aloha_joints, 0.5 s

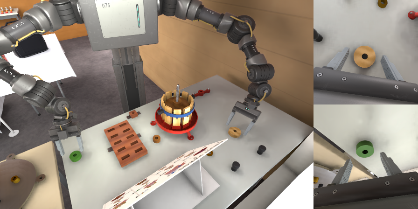R joints 81 47 -123 108 -37 -38 -40, 512 -326 52, 42 0 -91, 0 100 0, 70. L joints 67 54 -104 60 -31 30 -134, 582 452 39, 29 -50 -82, -87 -50 0, 80. Torso joints 786. Base. Camera 1011 -44 669, -74 16 -65, 24 97 -3
[1.173, 0.941, -1.808, 1.052, -0.538, 0.519, -2.334, 0.73, 1.417, 0.822, -2.147, 1.892, -0.646, -0.656, -0.701, 0.64, 0.786, 0.000, 0.000, 0.000]

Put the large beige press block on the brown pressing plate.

[1.129, 0.899, -1.812, 0.979, -0.501, 0.539, -2.346, 0.21, 1.417, 0.821, -2.147, 1.891, -0.647, -0.656, -0.701, 0.64, 0.786, 0.000, 0.000, 0.000]
